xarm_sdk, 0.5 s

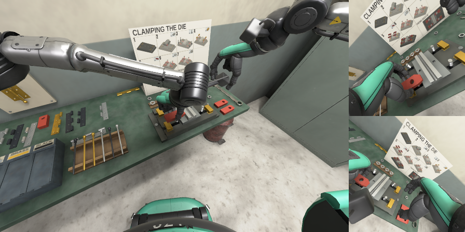R 478 -204 203, 0 0 -100, 92 40 0, 52, tips 15 13 124, 23 80 125, 7 80 125, -10 40 66, -21 39 59. L 428 -37 101, 0 1 -100, -92 -39 0, 24, tips 15 -26 124, 24 -65 125, 6 -65 125, -10 -43 55, -22 -42 51. Base. Camera 143 -8 427, 64 -7 -76, -9 -100 1
right.set_servo_cartesian([477.9, -203.8, 202.7, -179.7, 0.2, 113.4])
right.set_gripper_position(461)
right.move_thumb(14.9, 13.0, 124.5)
right.move_index(23.4, 79.8, 125.2)
right.move_middle(6.6, 80.3, 124.9)
right.move_ring(-9.8, 40.2, 65.9)
right.move_little(-20.9, 39.3, 59.5)
left.set_servo_cartesian([427.6, -37.4, 101.4, 179.9, 0.4, -67.3])
left.set_gripper_position(214)
left.move_thumb(14.9, -26.1, 124.3)
left.move_index(23.7, -65.3, 125.4)
left.move_middle(5.6, -65.2, 125.1)
left.move_ring(-10.1, -43.0, 55.5)
left.move_little(-22.0, -42.4, 51.1)
base.move(0.0, 0.0, 0.0)

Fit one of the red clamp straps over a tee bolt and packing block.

right.set_servo_cartesian([477.7, -203.7, 202.7, -179.7, 0.2, 113.4])
right.set_gripper_position(462)
right.move_thumb(15.0, 13.1, 124.5)
right.move_index(23.4, 79.7, 125.1)
right.move_middle(6.6, 80.4, 124.9)
right.move_little(-21.1, 39.3, 59.2)
left.set_servo_cartesian([428.2, -36.5, 87.3, 180.2, 0.9, -67.0])
left.set_gripper_position(86)
left.move_thumb(17.9, -53.9, 114.5)
left.move_index(21.7, -51.0, 120.9)
left.move_middle(5.4, -52.1, 119.7)
left.move_ring(-10.2, -43.3, 55.3)
left.move_little(-21.4, -42.0, 51.4)
